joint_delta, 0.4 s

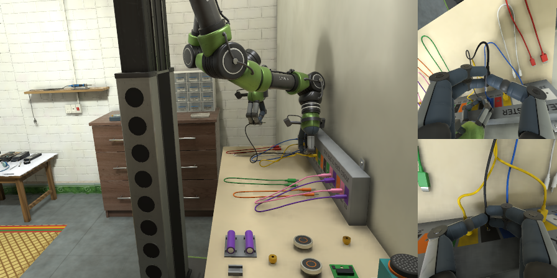R joints -40 13 67 -24 -99 -60, 416 32 857, -9 15 -99, -14 98 16, 0, tips 0 -8 126, 12 7 130, -12 9 131. L joints -47 -28 120 -34 -103 -66, 252 117 940, 4 -10 -99, 35 93 -8, 0, tips 0 7 125, 12 -9 130, -12 -10 130. Torso joints 801. Base. Camera 321 -1067 1225, -21 94 -27, 98 20 -5

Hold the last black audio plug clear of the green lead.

R510526465494515484500t500517488i500483489m500482488 L502501500500501498500t500483488i500517489m500517490
